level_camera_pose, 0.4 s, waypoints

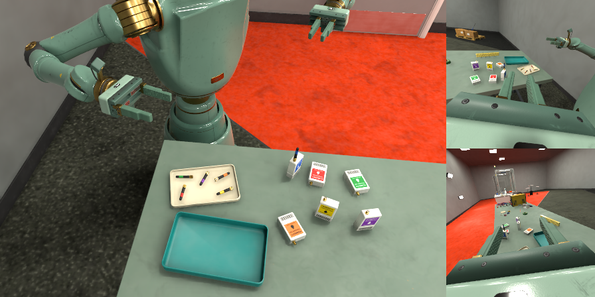R -149 522 585, 92 0 -40, -39 -10 -91, 77. L 287 528 913, -50 14 -86, -85 9 51, 26. Camera 791, 1 75 66, 100 -1 0
R463631396592500460461490409077 L572632478450514414415509551026

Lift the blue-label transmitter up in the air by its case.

R500646402594485468467492406077 L578633460457534416430546554026
